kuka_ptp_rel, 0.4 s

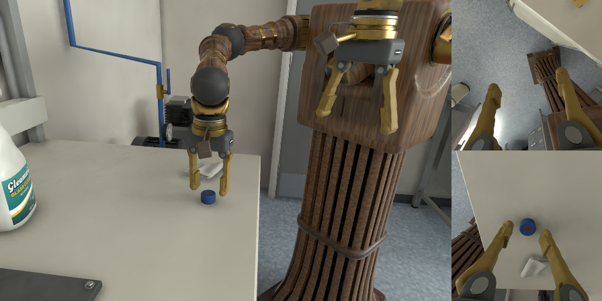R joints 87 5 78 57 -86 -78 19, 564 -28 921, -1 0 -100, 54 -84 0, 50. L joints 152 14 21 111 -30 -49 33, 429 186 1102, 0 0 -100, 0 -100 0, 100. Torso joints 456. Camera 889 425 1230, -58 -72 -38, -79 62 3

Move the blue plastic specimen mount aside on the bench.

R: PTP_REL {A1 -0.69, A2 -0.44, A3 -0.84, A4 -0.99, A5 0.16, A6 1.04, A7 -0.47}
